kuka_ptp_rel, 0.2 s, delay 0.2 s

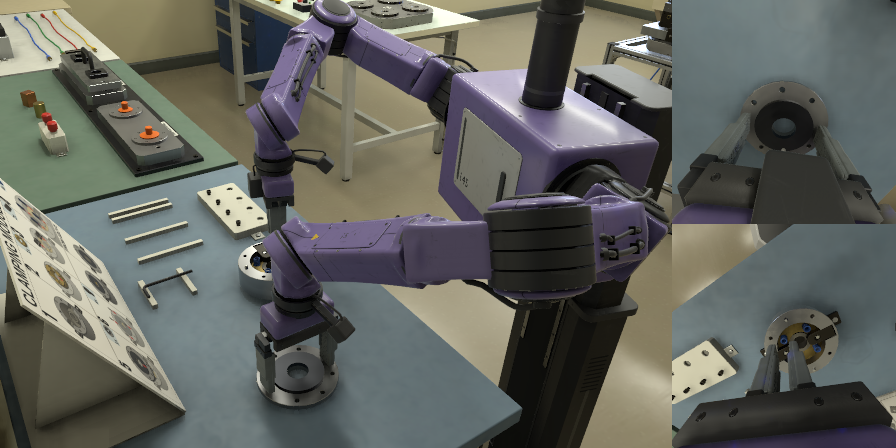R joints 118 39 63 111 -46 -90 91, 454 -127 89, 0 0 -100, 0 100 0, 17. L joints 120 36 49 109 -52 -74 10, 472 151 22, 1 0 -100, -95 -33 -1, 92. Torso joints 705. Base. Camera 593 786 680, -22 -82 -53, -97 25 2

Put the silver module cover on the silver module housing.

; hold
